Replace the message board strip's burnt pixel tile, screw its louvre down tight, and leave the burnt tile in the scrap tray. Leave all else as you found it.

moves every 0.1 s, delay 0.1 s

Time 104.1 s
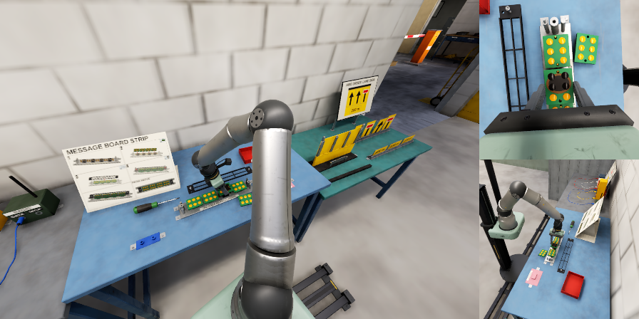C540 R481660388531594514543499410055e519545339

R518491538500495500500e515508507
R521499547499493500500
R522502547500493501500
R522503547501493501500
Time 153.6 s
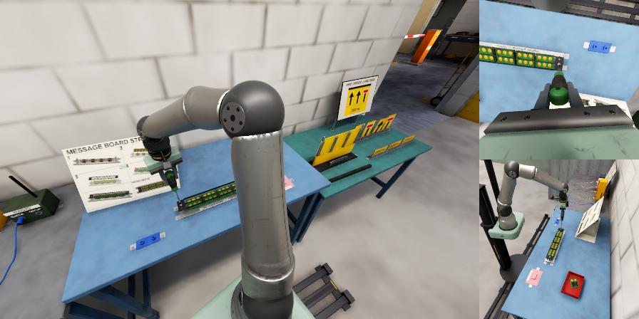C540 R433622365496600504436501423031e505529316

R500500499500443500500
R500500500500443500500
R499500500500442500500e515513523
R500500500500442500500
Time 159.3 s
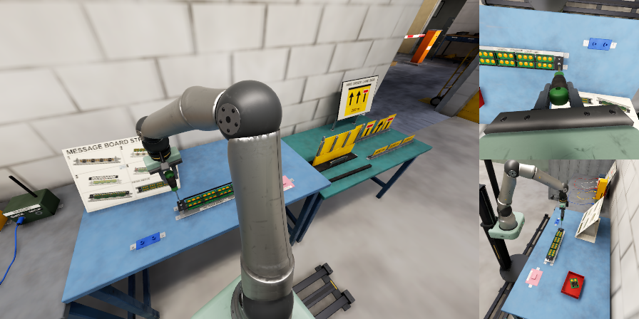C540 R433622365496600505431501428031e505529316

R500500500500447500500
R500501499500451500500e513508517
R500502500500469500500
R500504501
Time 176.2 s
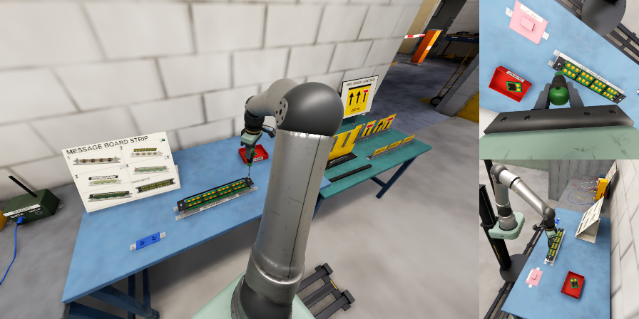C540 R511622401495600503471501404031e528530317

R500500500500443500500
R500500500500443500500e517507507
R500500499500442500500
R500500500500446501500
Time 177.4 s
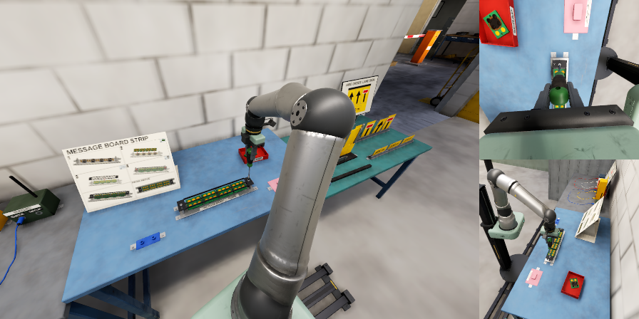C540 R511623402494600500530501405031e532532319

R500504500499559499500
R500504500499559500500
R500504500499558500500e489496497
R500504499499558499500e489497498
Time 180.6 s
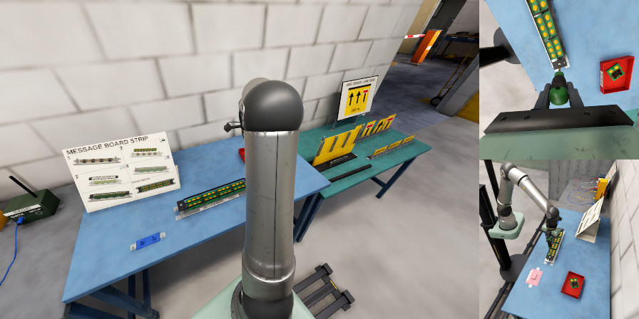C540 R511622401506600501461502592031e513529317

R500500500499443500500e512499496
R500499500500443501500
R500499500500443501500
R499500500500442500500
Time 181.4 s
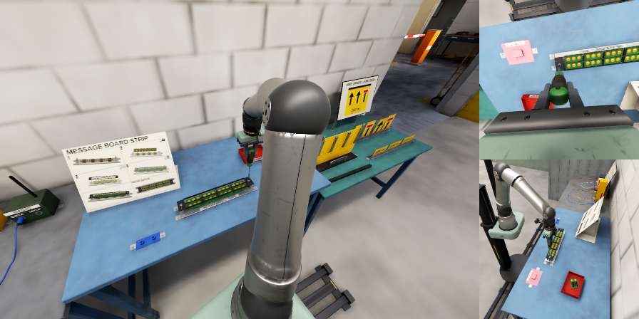C540 R511622401498600505418501443031e522529315

R500499500500442501500
R501500499500443501500
R499500500500443500500
R499500500500443500500
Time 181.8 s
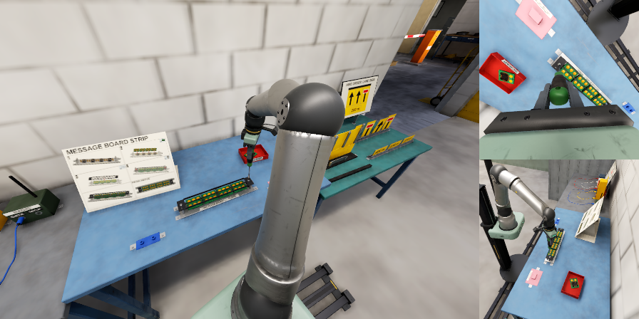C540 R511622401494600501492501400031e528531317

R500501500500442500500
R501500499500442500500e517507507
R500500500500447501500
R500502500500468501500
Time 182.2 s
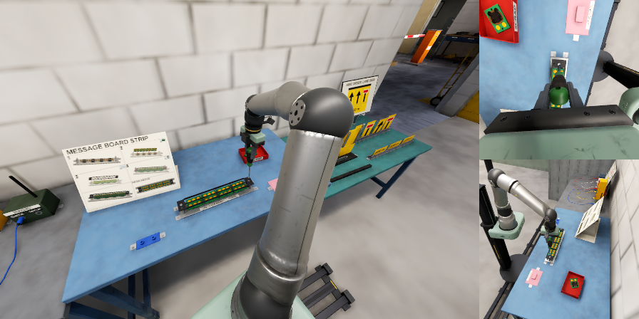C540 R511622401495600496571501430031e535534320

R500505500500489500500
R500505500
R500505500500504500500
R500505499500525500500
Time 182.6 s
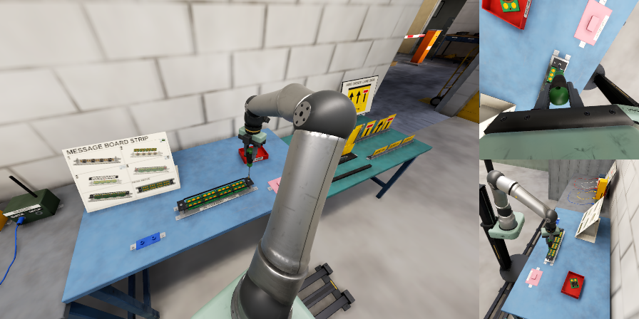C540 R511623401495600496576501435031e536535321

R500505500500547500500
R500504500500556500500
R500504500499558499500
R500504500499559499500
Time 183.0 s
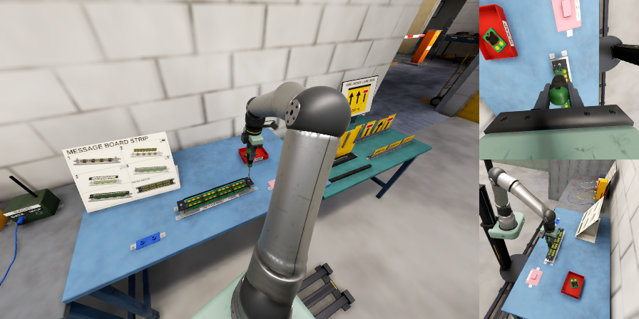C540 R511623402494600501508502400031e529531318

R500504500499559500500
R500504500499558500500
R500504500499558499500
R500504499499559500500e489498499
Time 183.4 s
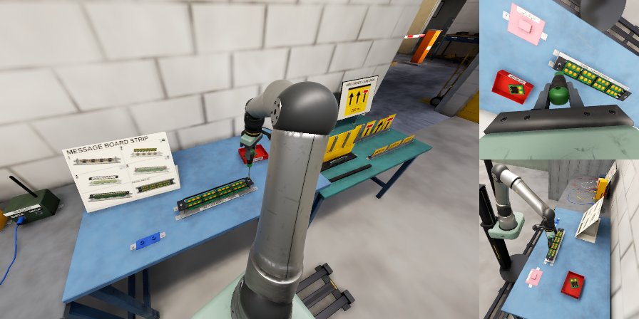C540 R511623402497600505428502431031e523529316

R501504499500559500500e491499500
R501504500499558500500
R500504500499558500500
R500504499499559500500
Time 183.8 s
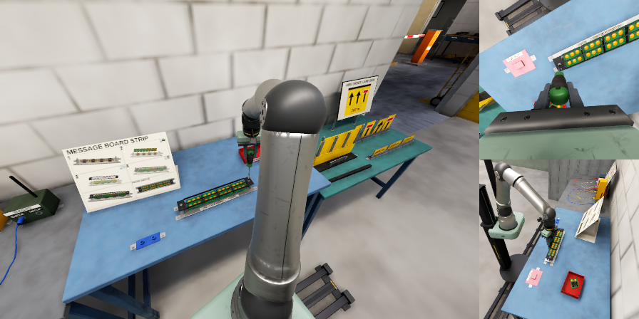C540 R511624402502600506401501512031e518529316

R500504499500559500500
R500504499499559500500
R500504499499558500500
R500504499499558500500
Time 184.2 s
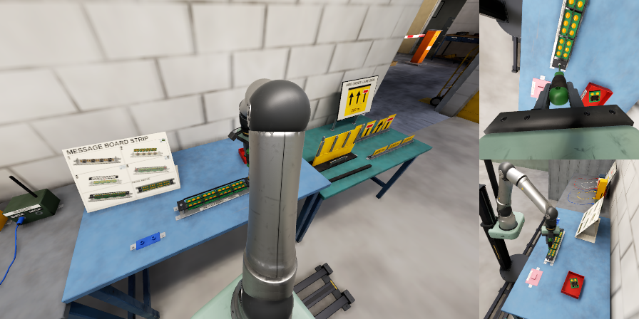C540 R511624401506600502447502585031e513529317

R500504499500559500500
R500504499499559500500e494504507
R499504499500558500500e495504507
R500504499500558500500
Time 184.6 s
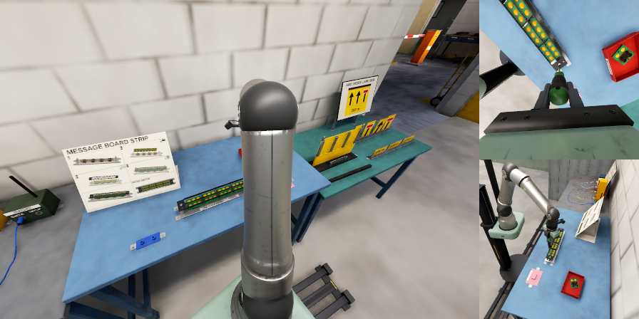C540 R511624401505600497533502594031e510531319

R499504500499554500500
R499504500499534500500
R499504499500512500500
hold
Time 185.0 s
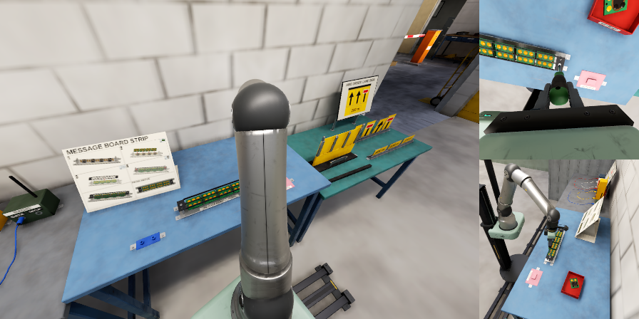C540 R511624401503600495575501566031e507531321

R500504500
hold
R500500500
R500496500499497500500
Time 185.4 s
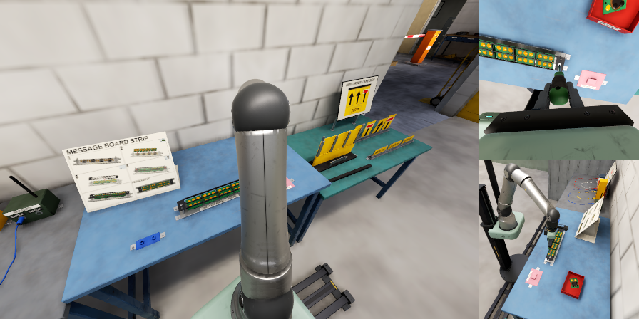C540 R511623401503600494575502566031e508531320

R500495500500476500500
R500497500500454500500
R500499500500445500500
R500500501500443500500
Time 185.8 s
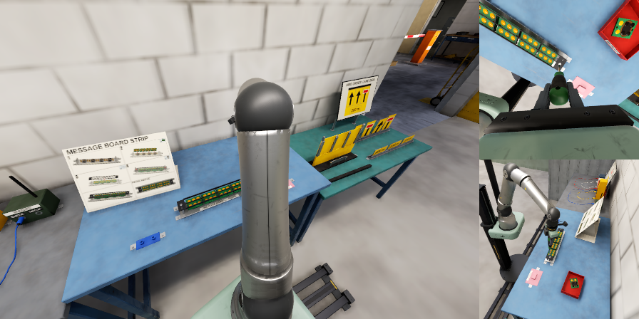C540 R511622401505600497526502596031e509530319

R500499500500442500500
R500499500500442501500
R500500500499443501500e512498495
R500500501500443500500
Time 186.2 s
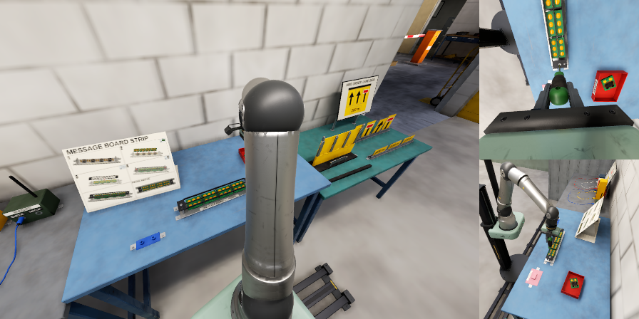C540 R511622401505600502442502581031e513529317

R500499501500443500500
R500499500500443500500
R500500500500442500500
R500500500500442500500
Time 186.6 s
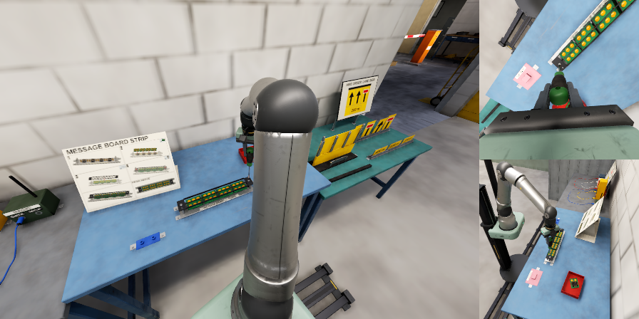C540 R511622401502600505400502506031e517529315

R500500500500443500500
R500500500500443501500e515502502
R499500500500442501500
R500500500500442500500
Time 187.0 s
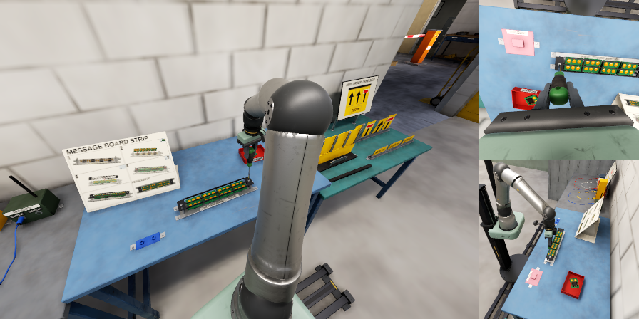C540 R511622402496600505432501426031e523529315

R499500499500443500500
R500500499500442500500
R500500500500442500500
R500500500500443500500e517507508
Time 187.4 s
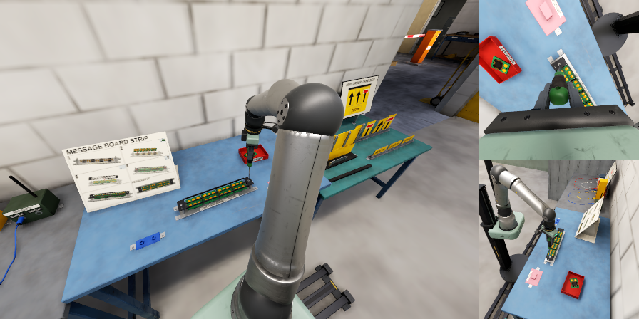C540 R511622401494600500515501401031e528531318

R500500500500443500500
R501500500500447501500
R500502500500467501500
R500505499
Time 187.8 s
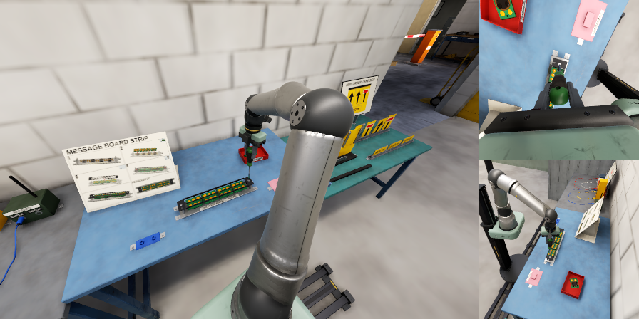C540 R511622401495600496577501436031e534534321

R500505499
R500505500500504500500
R500505500500524500500
R500505500499546500500
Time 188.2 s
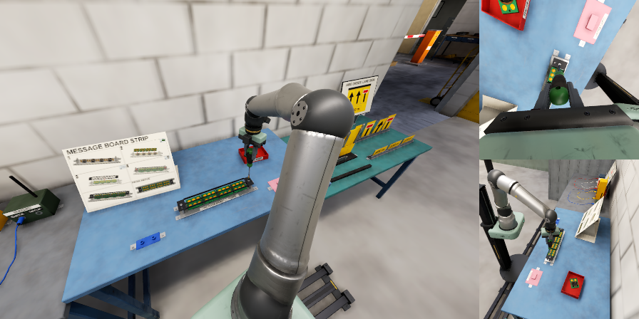C540 R511624401494600497566502425031e533534320

R500504500499556499500
R500504500499559499500
R500504500499559499500
R500504500499558500500
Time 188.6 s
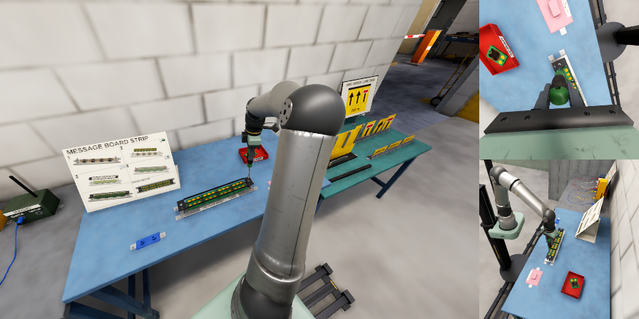C540 R511624402494600502486501401031e527531318

R500504500499558500500
R500504499499559499500
R500504499499559499500
R501504499499559500500e491499501
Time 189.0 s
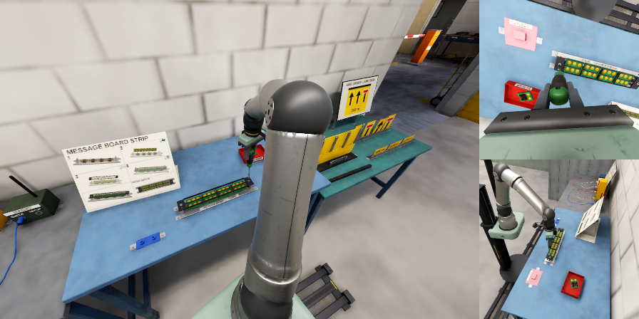C540 R511624402498600506414502449031e520529316

R501504499499558500500e492500502
R501504499499558500500
R500504499499559500500
R500504499499559500500
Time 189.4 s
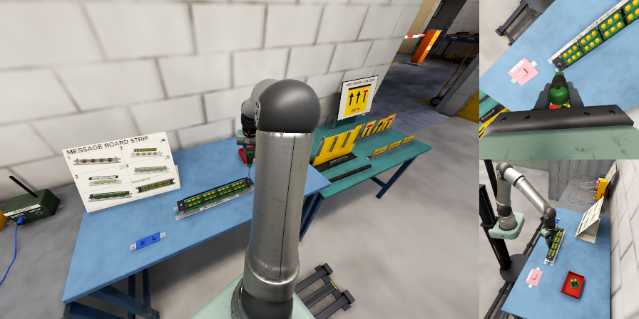C540 R511624402504600505406501534031e516529316

R500504499499558500500
R500504499499558500500
R500504499499559500500
R500504499500559500500
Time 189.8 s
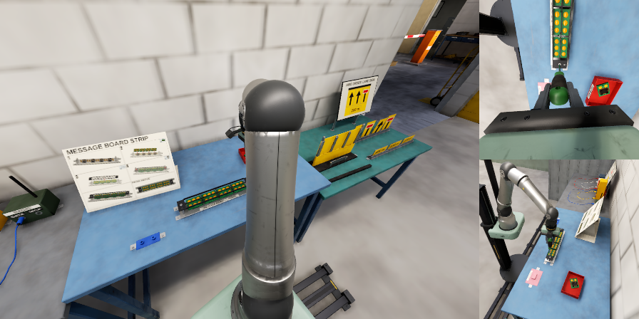C540 R511624401506600500467502595031e511530318

R500504499500558500500
R499504499500558500500e495504507
R499504500499559500500
R500504500499554500500
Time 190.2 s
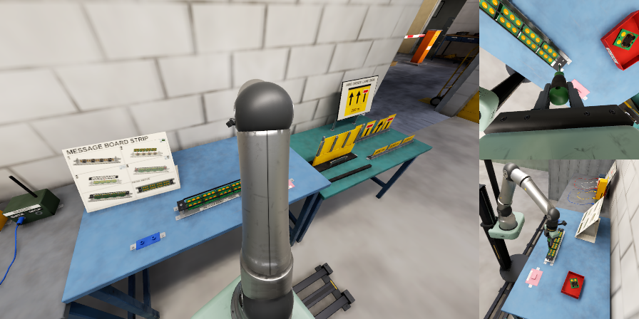C540 R511624401504600495553502585031e508531320

R499504500500534500500
R499504499500512500500
hold
R500504500
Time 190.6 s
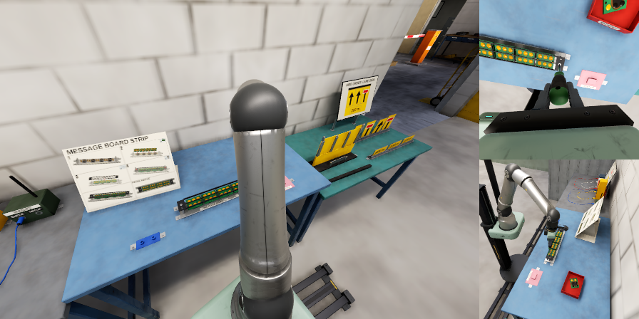C540 R511624401503600494575502566031e507531321

hold
R500500500
R500496500500497500500
R500495500500478500500
R500497500500457500500
R500499500500448500500
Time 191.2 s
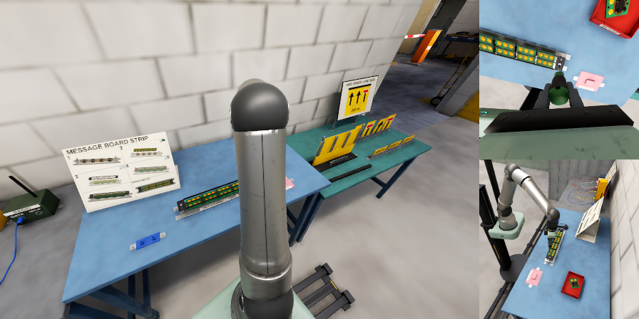C540 R511622401504600495557502582031e508531320

R500499500500447500500
R500500500500446500500
R500500501500446500500
R501500500500447500500
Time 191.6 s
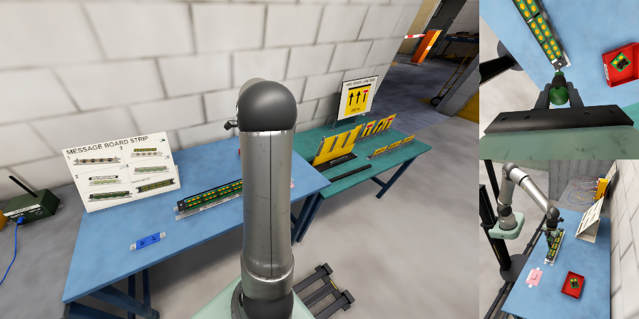C540 R511622401506600500478502598031e511530317

R500500500499447501500
R500499500499446500500e512498497
R500499501500447500500
R500500500500447501500
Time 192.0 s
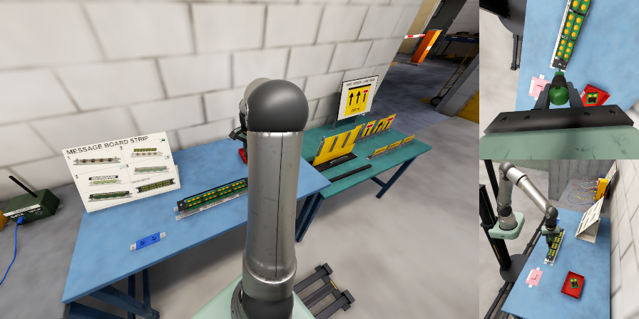C540 R511622401505600504414502550031e515529316

R499500500500446501500
R500500500500446500500
R500500500500447500500
R500500500500447500500
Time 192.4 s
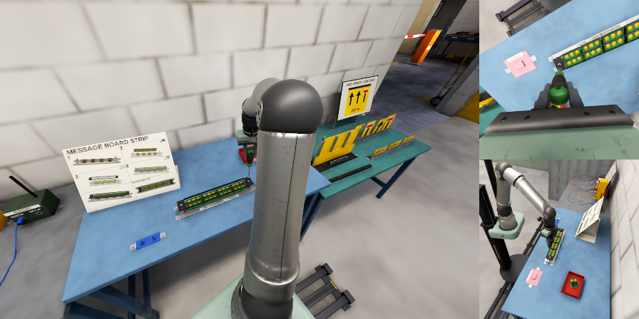C540 R511623401500600505404501470031e519529315

R500500500500450500500
R500502500500469500500
R500504500
R500505500
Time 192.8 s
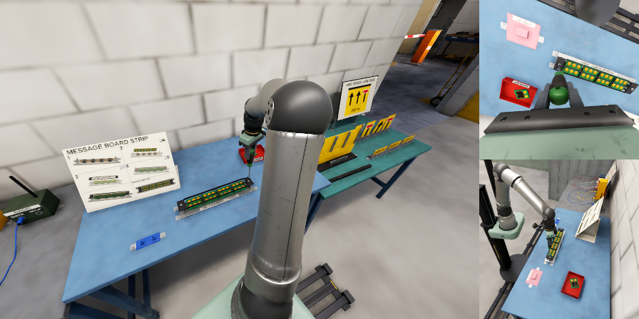C540 R511623401497600504437501423031e522529316

R500506499500503500500
R500506499499522500500
R500507500499541500500
R500506500499549500500e493501501
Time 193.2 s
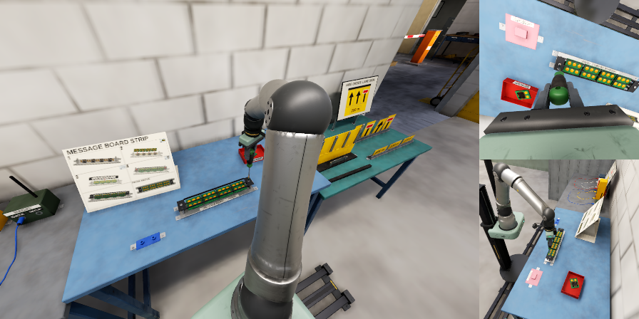C540 R511624402497600506421502439031e520529316

R501506499499552500500
R501506499499552500500
R500506499499551500500
R500506499499552500500
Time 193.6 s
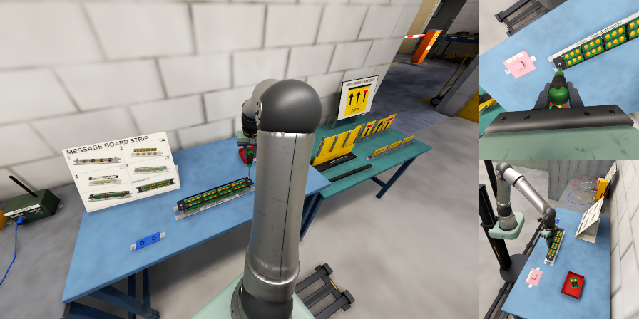C540 R511624402502600506401502512031e516529316

R500506499499552500500
R500506499499552500500
R500506499499548500500
R500506499500530500500
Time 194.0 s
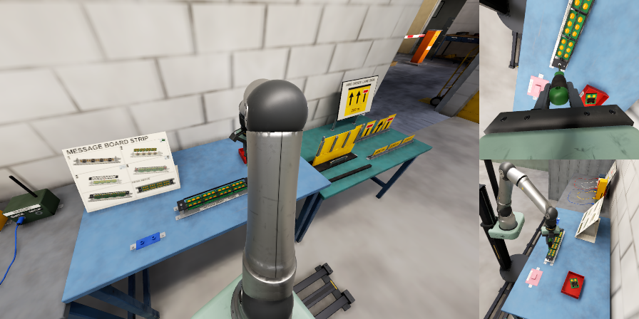C540 R511624402506600502438502578031e511530317

R500506499500511500500
hold
hold
R500506500499518500500
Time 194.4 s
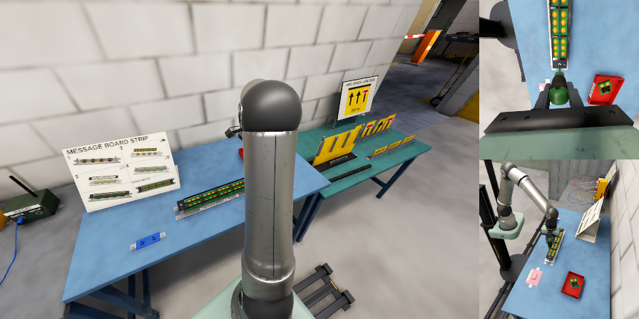C540 R511624401506600502451502587031e511529317

R500506500499534500500
R500506499499539500500
R500506499500537500500e498502505
R500506499500524500500
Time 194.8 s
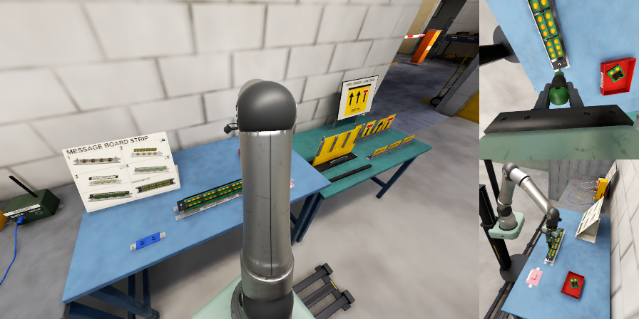C540 R511624401506600499494502600031e509530319

hold
hold
R500500500499502500507
R500493500499499500500
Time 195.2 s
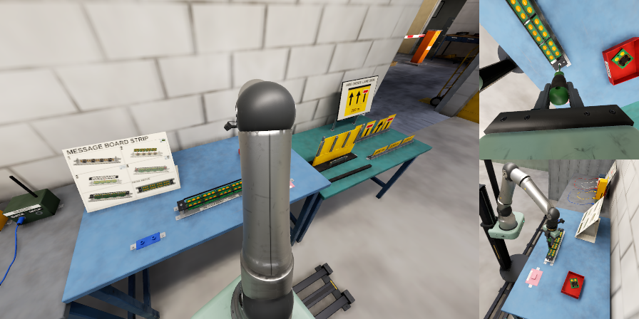C540 R511624401506600498505502600031e509531319

R497484503500493499500
R492477507500485498500
R485491514499472496500
R480506520498460494500
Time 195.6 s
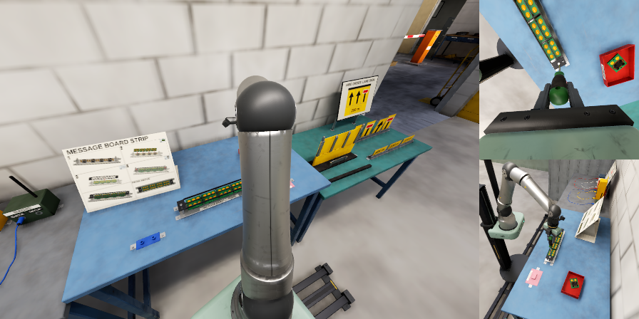C540 R509618404509600499488502599032e508531320

R477511522497455493500
R477511522497454493500
R478511522496455492500
R478511522494455491500
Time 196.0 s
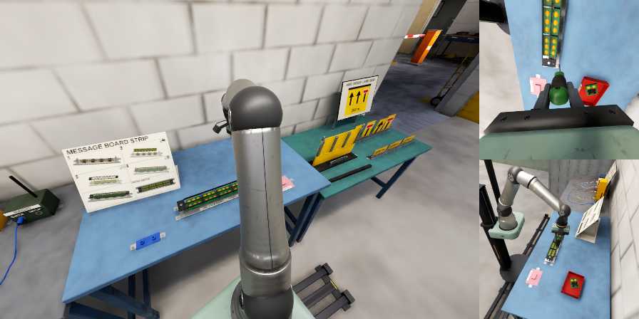C540 R499622413519598504428511568032e504536328

R477511522492455490500
R477511522492456490500
R477511522491456490500e492520522
R477511522489456489500
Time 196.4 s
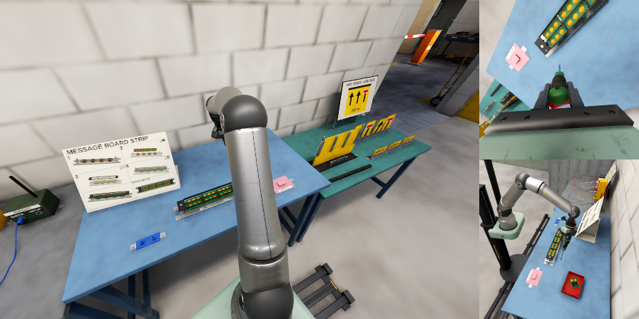C540 R489627423530595509405529505032e500545338

R478511522488457488500
R476511522487457488500
R477510522486458487500
R478510522485459487500
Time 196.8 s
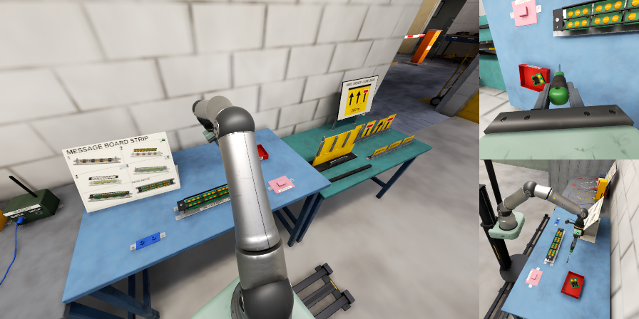C540 R479632433539591513430539440032e493557348

R478511522484459486500
R477511522483459486500
R477511522482460485500
R479512520483464486500
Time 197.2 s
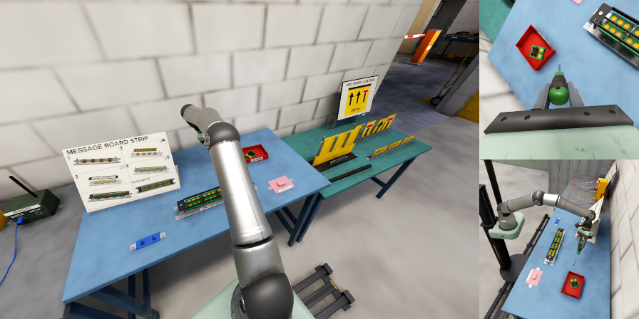C540 R469637443548586518489526404032e483574356

R485517513488476490500
R492522506494488495500
R488524501497494503500
R479526498498498509500
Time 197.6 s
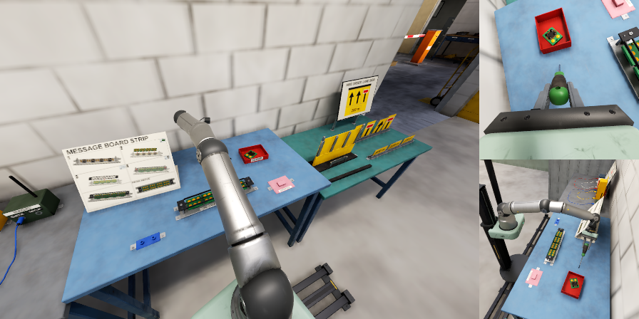C540 R463645448552583520522510403032e477586359

R475529497497499512500
R475533498496499514507
R479534499497499515500
R482535499497498514500
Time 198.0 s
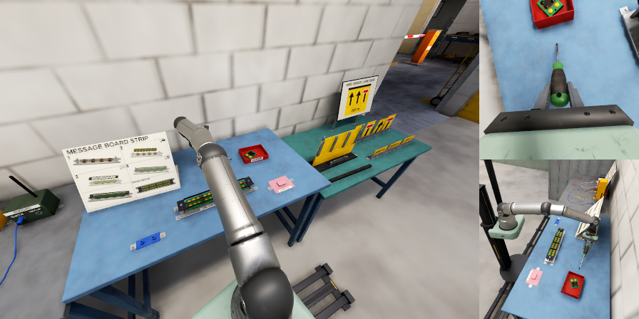C540 R452658447536592517522510403032e478592361

R486532500497498513500
R491528501498499511500
R494522501498500509500
R496518501498500507500
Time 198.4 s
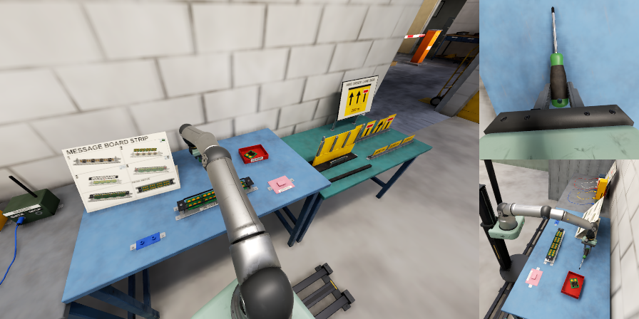C540 R447671447520597515522510403032e481596363

R498511501
R500502500500499502518
R500501500
R500500501500500500500
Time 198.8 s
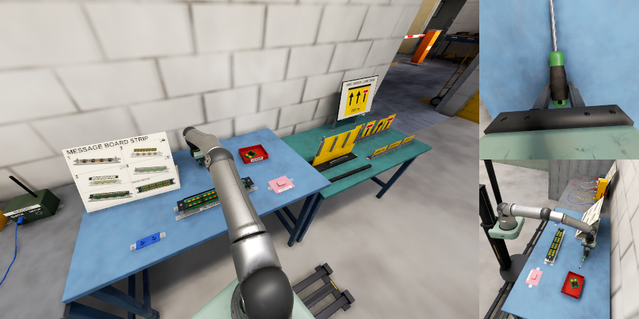C540 R446675447514598513522510403050e483597364

hold
hold
hold
R501487499e505492500
